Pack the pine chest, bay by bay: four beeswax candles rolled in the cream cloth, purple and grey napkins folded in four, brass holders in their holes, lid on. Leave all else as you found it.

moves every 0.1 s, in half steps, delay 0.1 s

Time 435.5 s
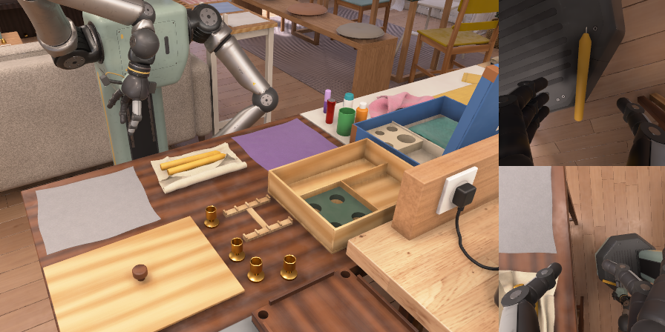C533 R412648534470594483451500587056t500462645i523602629m500536646r477602629e369549529 L450791619500600500599500516094t500559646i523447647m500447647r477446647e514675634

Lt500492499i500512500m500511500r500511500
Lt500491500i500512500m500511500r500511500
Lt500491500i500512500m500511500r500511500
Lt500490500i500512500m500512500r500512500
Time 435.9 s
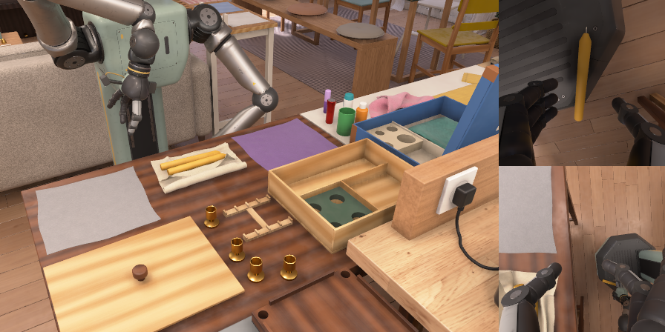C533 R412648534470594483451500587056t500462645i523602629m500536646r477602629e369549529 L450791619500600501599500516074t500551645i523461647m500460647r477459647e514675634

Lt500490500i500512500m500512500r500512500
Lt500490500i500505500m500506500r500510500
Lt500489500i500505500m500505500r500505500
Lt500489500m500503500r500504500
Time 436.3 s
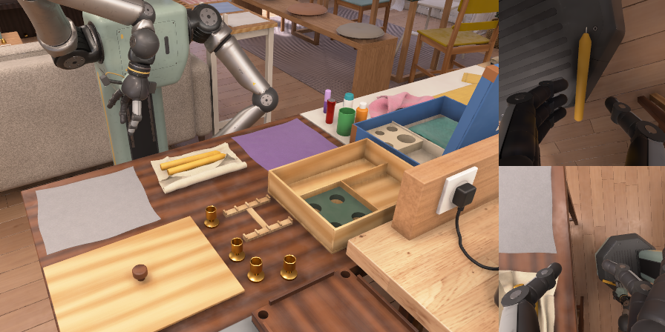C533 R412648534470594483451500587056t500462645i523602629m500536646r477602629e369549529 L450791619500600501599500516051t500541645i523473647m500473647r477472647e514675634

Lt500488500
Lt500498500i500502500
Lt500499500i500501500
Lt500498500
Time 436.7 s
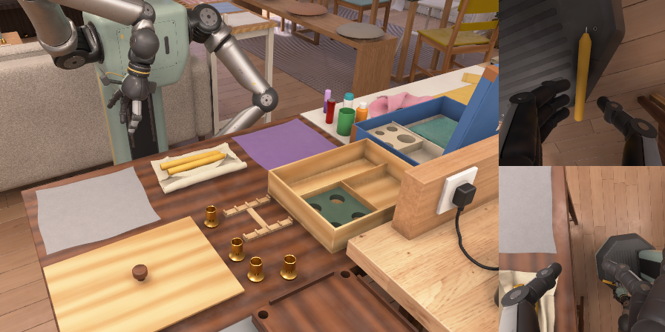C533 R412648534470594483451500587056t500462645i523602629m500536646r477602629e369549529 L450791619500600501599500516037t500530645i523476647m500476646r477476646e514675634

Lt500499500
Lt500495499i500502500m500502500r500502500
Lt500498500i500499500m500501500r500499500
Li500501500r500501500
Lt500496499i500501499m500502499r500501499
Lt500498500i500499500m500499500r500499500
L500500500t500498500i500499500r500499500
L500502500
hold
L499502503
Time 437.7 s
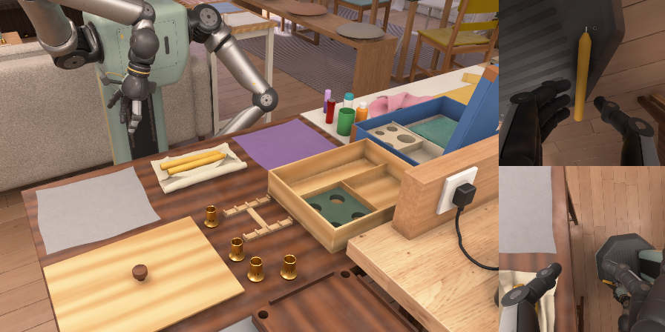C533 R412648534470594483451500587056t500462645i523602629m500536646r477602629e369549529 L450791619500600500599500516032t500526645i523476646m500476646r477476646e514675634

L498504501
L500506500
L500506500
L500506500
